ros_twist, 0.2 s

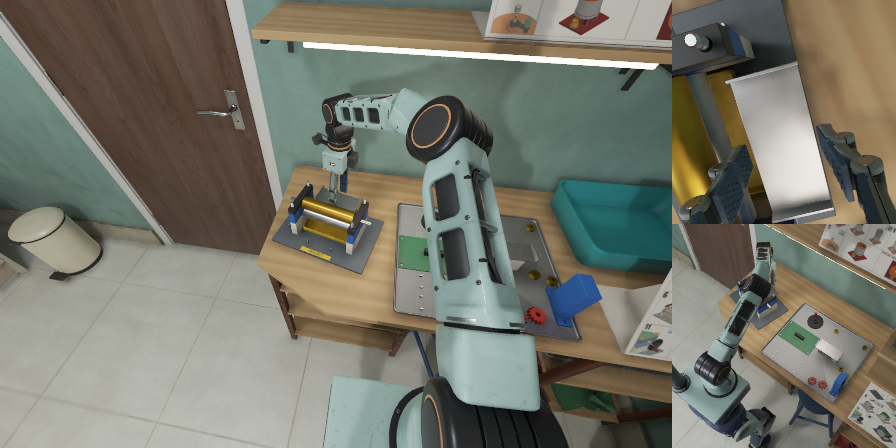R 637 228 109, -1 0 -100, 96 -28 0, 64. Base. Camera -4 146 737, 63 9 -77, 14 -99 0

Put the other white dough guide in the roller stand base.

twist: {linear: {x: -0.013, y: -0.054, z: 0.151}, angular: {x: 0.00, y: 0.00, z: 0.05}}
gripper: {position: 0.064}
cmd_vel: {linear: {x: 0.000, y: 0.000}, angular: {z: 0.00}}
